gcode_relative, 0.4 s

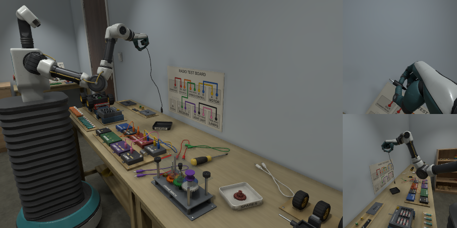R 610 -328 484, 52 18 -83, 83 11 54, 0, tips 20 36 105, 19 56 108, 6 45 63, -10 43 56, -22 42 51. Base. Camera -95 -1645 533, 53 79 -31, 82 -57 -3

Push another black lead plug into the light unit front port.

G91 G1 X39.2 Y-45.7 Z0.4 A-24.9 B2.5 C6.1 S0.5
M100 (thumb) 0.5 3.2 -3.1
M100 (index) 0.6 -1.5 -2.1
